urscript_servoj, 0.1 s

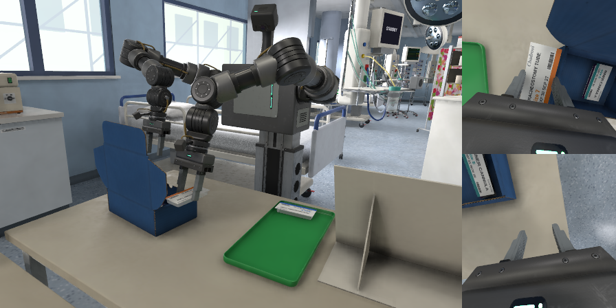R joints 114 36 -119 128 -67 -3 -2, 465 -248 146, 17 0 -98, 1 -100 0, 52. L joints 105 8 -121 81 -58 4 -20, 649 105 121, 29 -2 -96, -6 -100 0, 51. Torso joints 711. Base. Camera 1231 667 459, -78 -56 -27, -59 81 2
servoj([1.9899, 0.6251, -2.0744, 2.2272, -1.1695, -0.0558, -0.0392]) # right
rq_move(134) # right
servoj([1.8377, 0.1436, -2.1181, 1.4069, -1.0054, 0.0675, -0.3414]) # left
rq_move(137) # left
set_torso([0.711])
set_base([0.000, 0.000, 0.0000])

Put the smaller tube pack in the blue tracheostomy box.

servoj([1.8123, -0.0139, -2.0875, 1.2828, -1.0413, 0.0892, -0.2945]) # left
rq_move(162) # left
set_base([0.000, 0.000, -0.0004])
